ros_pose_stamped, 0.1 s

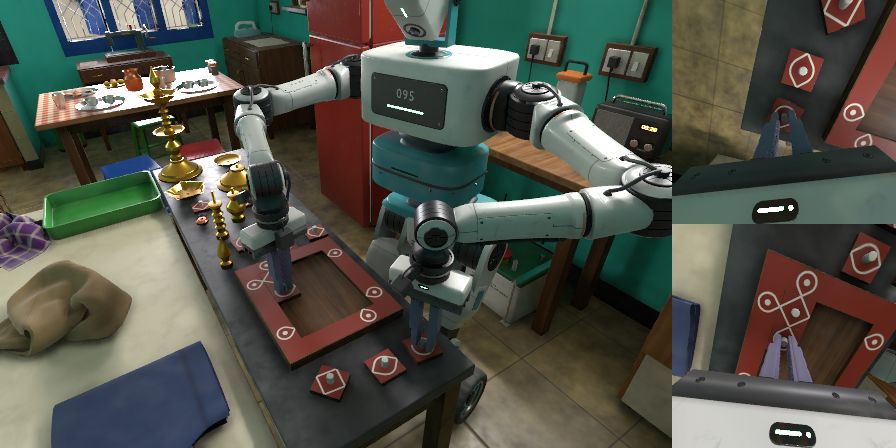R 512 -35 38, 0 1 -100, -100 4 0, 12. L 423 272 27, 0 0 -100, 21 -98 0, 18. Base. Camera 885 550 634, -57 -62 -55, -71 70 -5
right_pose: {position: {x: 0.5122, y: -0.0351, z: 0.0382}, orientation: {x: -0.692, y: 0.722, z: 0.003, w: 0.001}}
right_gripper: {position: 0.0119}
left_pose: {position: {x: 0.4228, y: 0.2722, z: 0.0267}, orientation: {x: -0.994, y: -0.105, z: 0.001, w: 0.001}}
left_gripper: {position: 0.0178}
base: {forward: 0.0000, left: 0.0000, turn_left: 0.000}

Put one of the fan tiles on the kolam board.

right_pose: {position: {x: 0.5123, y: -0.0360, z: 0.0379}, orientation: {x: -0.692, y: 0.722, z: 0.002, w: 0.000}}
right_gripper: {position: 0.0271}
left_pose: {position: {x: 0.4225, y: 0.2719, z: 0.0264}, orientation: {x: -0.995, y: -0.105, z: 0.001, w: 0.001}}
left_gripper: {position: 0.0062}
